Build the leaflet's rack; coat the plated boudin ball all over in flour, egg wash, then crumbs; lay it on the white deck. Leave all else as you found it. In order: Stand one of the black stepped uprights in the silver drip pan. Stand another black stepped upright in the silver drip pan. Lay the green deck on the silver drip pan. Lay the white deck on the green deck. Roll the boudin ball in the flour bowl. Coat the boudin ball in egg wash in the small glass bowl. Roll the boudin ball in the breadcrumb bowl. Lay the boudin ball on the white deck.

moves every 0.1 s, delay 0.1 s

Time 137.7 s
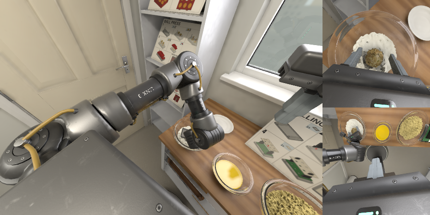C546 R561546290500600500582500443000e582466224 L543646341520581555594500466077e516545340 E534546

hold
hold
hold
hold
hold
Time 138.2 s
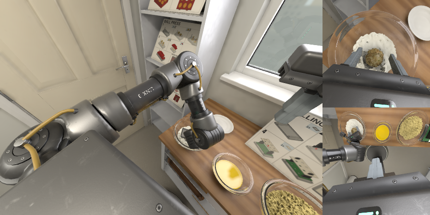C546 R561546290500600500582500443000e582466224 L543646341520581555594500466077e516545340 E534546

hold
hold
hold
hold
hold
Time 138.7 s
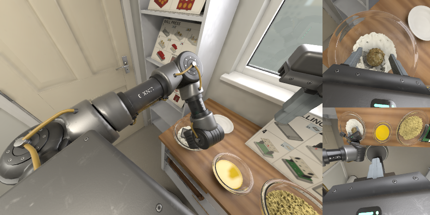C546 R561546290500600500582500443000e582466224 L543646341520581555594500466077e516545340 E534546

hold
hold
hold
hold
hold
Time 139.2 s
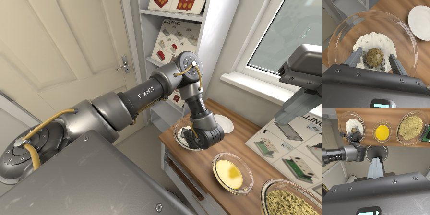C546 R561546290500600500582500443000e582466224 L543646341520581555594500466077e516545340 E534546

hold
hold
hold
hold
hold
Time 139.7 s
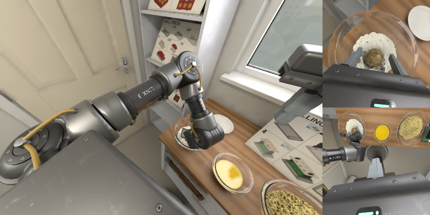C546 R561546290500600500582500443000e582466224 L543646341520581555594500466077e516545340 E534546

hold
hold
hold
hold
hold
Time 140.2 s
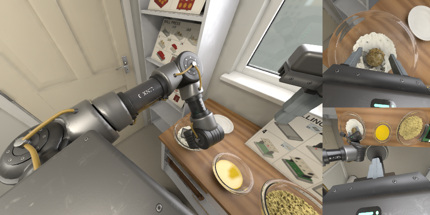C546 R561546290500600500582500443000e582466224 L543646341520581555594500466077e516545340 E534546

hold
hold
hold
hold
L500500500501504500500
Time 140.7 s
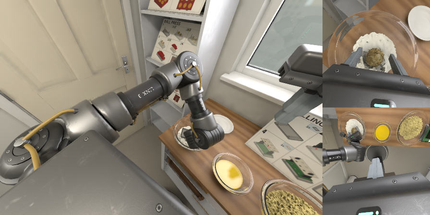C546 R561546290500600500582500443000e582466224 L543646341520581555594500466077e516545340 E534546

L500501499501508499500
L500502499501512499500
L500503499501515499500
L500503499502516499500
L500503498502517499500
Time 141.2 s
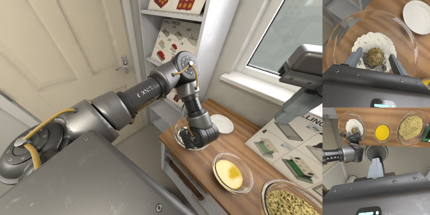C546 R561546290500600500582500443000e582466224 L543647340529580552588499452077e514546343 E534546

L501503497501517499500e476509522
L500504497501517499497e466516528
Re500500500 L500505498501516499497e460522530
L500507499501514499500e458526528
L500511499500509499492e463529521
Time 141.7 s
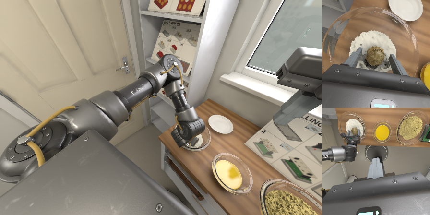C546 R561547290500600500582500443000e582466225 L543650339544578544570500429074e501552354 E534546

L500512500e473528513
L500510499e485521506
L501507500501500499478
hold
hold
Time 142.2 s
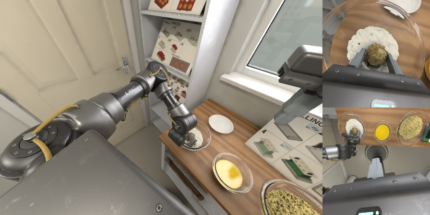C546 R561547290500600500582500443000e582466225 L543653339547579540564500423047e491561361 E534546

hold
L502504502500500498500
L501505501496500503500
L500506501491500509500
L499505499488500513500
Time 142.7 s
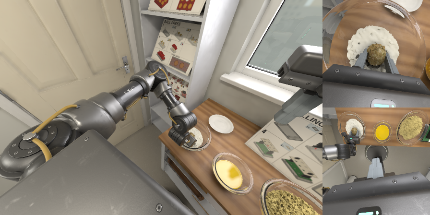C546 R561547290500600500582500443000e582466225 L543653339543583536564500423045e489560361 E534546

L498503498488500514500
L497501497487500515500
L496501497487500515500
L497501498487500515500
L497501498487500516500
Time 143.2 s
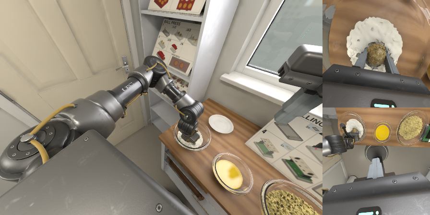C546 R561546290500600500582500443000e582466225 L542655338522596518564500423045e489556362 E534546

L497500498486500516500
L496499497486500516500
L496500497487500516500
L496500497487500516500
L496500498487500516500
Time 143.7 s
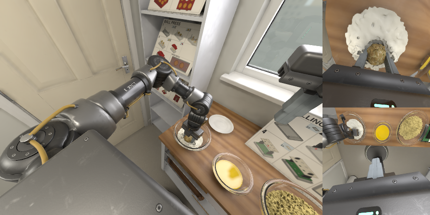C546 R561547290500600500582500443000e582466224 L540655337495600495564500423045e494555358 E534546

L496500498487500516500
L496500498487500516500
L497500497488500515533
L499500498492500510500
hold
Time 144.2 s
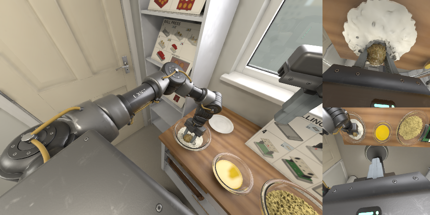C546 R561547290500600500582500443000e582466224 L538655336468591473564500423045e508559349 E534546

L499499500
hold
hold
L500500500501499499500
L501497501505494498500
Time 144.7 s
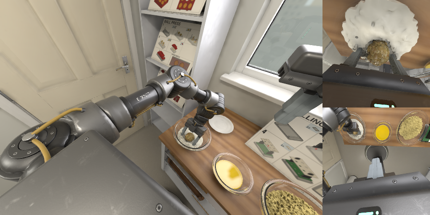C546 R561547290500600500582500443000e582466224 L538655335465589471564500423078e510559347 E534546

L502493502510490496500e484488515
L502490503513487495500e483480515
L502490502514486495500e485481511
L502490502514486495500e487484510
L503491502514486495500
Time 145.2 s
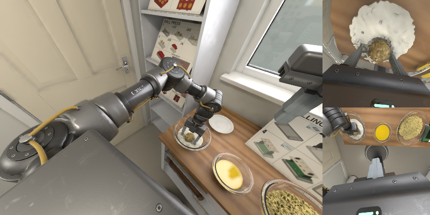C546 R561546290500600500582500443000e582466224 L539651336476596483578508438078e503552353 E534546

L503490502514486495500
L502492502514486495500
L502494502514487495500
L502497503514487495500
L502499502514487495500e509490493
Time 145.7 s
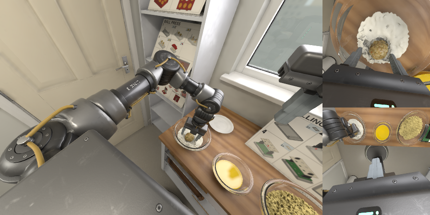C546 R561547290500600500582500443000e582466224 L540647337487599503591513461078e501548354 E534546

L502500502513487495500
L502500502514486495500e514493489
L501501503514486495500
L501500503514487495500e517497486
L502499503514487495500e521491481
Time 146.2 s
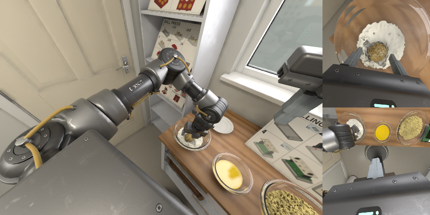C546 R561547290500600500582500443000e582466225 L541648339492597522598511485078e505546351 E534546

L502499502514486495500
L502499502514486496500
L501499502514486496500e525496474
L501500502513487496500
L501499502509492497500
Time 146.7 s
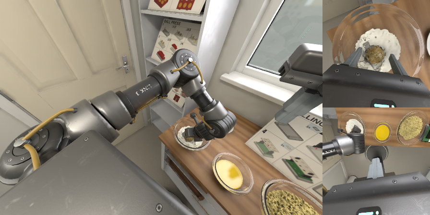C546 R561546290500600500582500443000e582466224 L542647340492589545599503513078e518543338 E534546

hold
hold
hold
hold
hold
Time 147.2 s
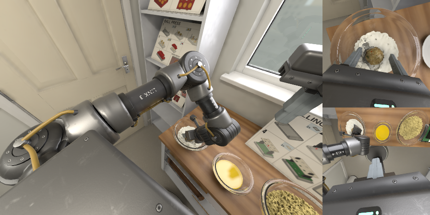C546 R561546290500600500582500443000e582466224 L542647341491587549598500518078e520543336 E534546

hold
hold
hold
hold
hold
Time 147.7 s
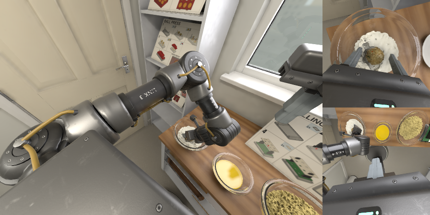C546 R561546290500600500582500443000e582466224 L542647340491587549598500517078e520544336 E534546

hold
hold
L501508498500500500496
L501516496500500500489e505511496
L501519496e505514496
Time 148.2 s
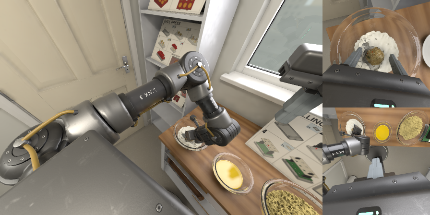C546 R561546290500600500582500443000e582466224 L542649340491587549598500517078e521546336 E534546

L501516498e504510496
L500510500e502507498
Le500502500
hold
L500500499500500500478
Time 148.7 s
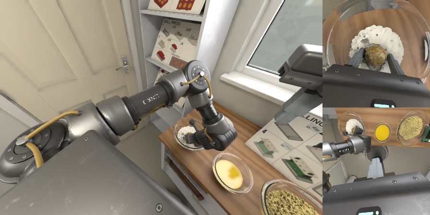C546 R561546290500600500582500443000e582466224 L542654340491586549598500517067e522549334 E534546

hold
hold
hold
hold
hold
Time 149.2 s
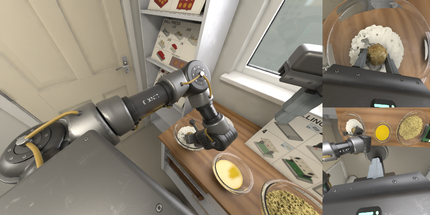C546 R561546290500600500582500443000e582466224 L543654339491586549598500517046e522549334 E534546

L500500500498500499500
L501501498492500498500
L501501497485500497500
L501501497481500496500
L501501496480500496500
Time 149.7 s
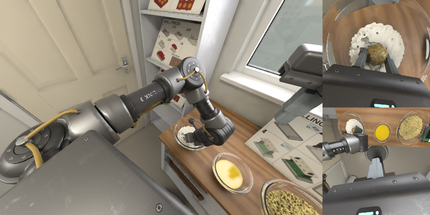C546 R561546290500600500582500443000e581466225 L543654339493591540598500518046e517548340 E534546

L502501495480500496500
L502500495480500496500
L502500496480500496500
L503500495479500496500
L502501495479500496500
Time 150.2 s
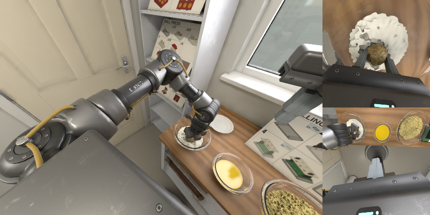C546 R561546290500600500582500443000e582466224 L544655336499600507598499518046e501548354 E534546

L502500495480500496500
L502500496480500496500
L502499495480500496500
L502499495480500496500
L501499495481500497532
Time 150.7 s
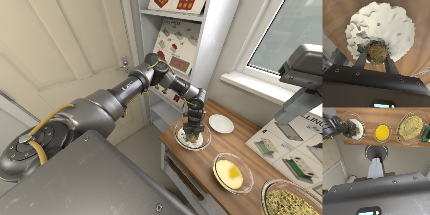C546 R561546290500600500582500443000e582466224 L545655334505596472598500518046e489554361 E534546

L501500498487500498500
L500500499
hold
hold
hold
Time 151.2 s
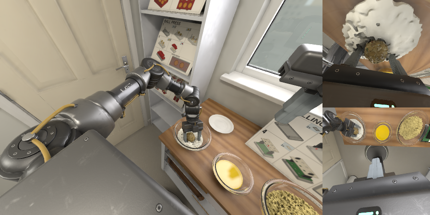C546 R561546290500600500582500443000e582466224 L545654333508589455598500518078e485559363 E534546

L500499501502500500500
L500495502508500501500e504487498
L499490503515500503500e510478497
L499487504519500504500e515472493
L499487504520500504500
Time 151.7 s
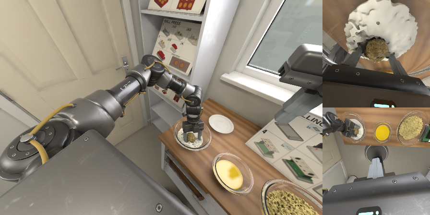C546 R561546290500600500582500443000e582466224 L545653333507593464598500518078e487554362 E534546

L500488505520500504500
L499489505520500504500
L499493505520500504500
L499497505520500504500
L499499505520500504500
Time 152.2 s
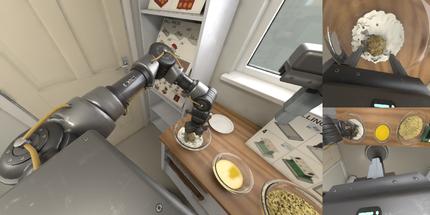C546 R561546290500600500582500443000e582466224 L545647336500600502598500518078e500542354 E534546

L499500504520500504500
L499500505520500504500
L499499505521500504500
L499499505521500504500
L500499504519500503500
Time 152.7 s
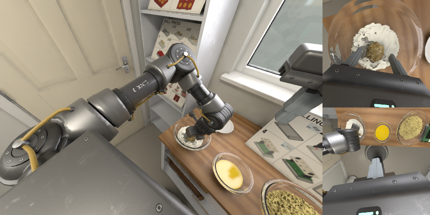C546 R561546290500600500582500443000e581466224 L544647339494593536598500518078e516541340 E534546

L500499502512500502500
hold
hold
hold
hold
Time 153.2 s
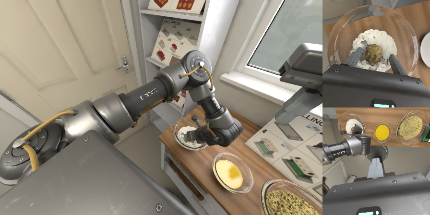C546 R561546290500600500582500443000e582466224 L544646340492587549598500518078e521543335 E534546

hold
hold
hold
hold
hold
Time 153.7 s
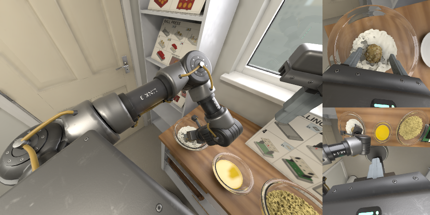C546 R561546290500600500582500443000e581466224 L544646340492587549598500518078e520543335 E534546

L500500500501500500500
hold
hold
hold
hold
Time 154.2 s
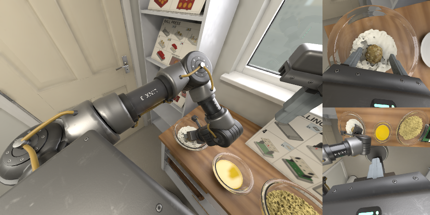C546 R561546290500600500582500443000e581466224 L544646340491586549598500518078e521543335 E534546

hold
hold
hold
hold
hold
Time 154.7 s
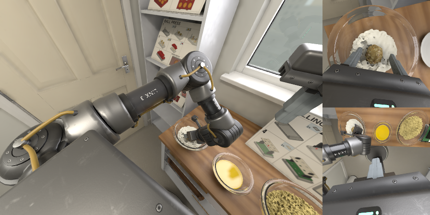C546 R561546290500600500582500443000e581466224 L544646340492587549598499518078e521543335 E534546

hold
hold
hold
hold
hold
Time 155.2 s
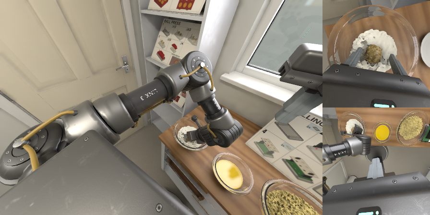C546 R561546290500600500582500443000e582466224 L544646340492587549598499518078e521543335 E534546

hold
hold
hold
hold
hold
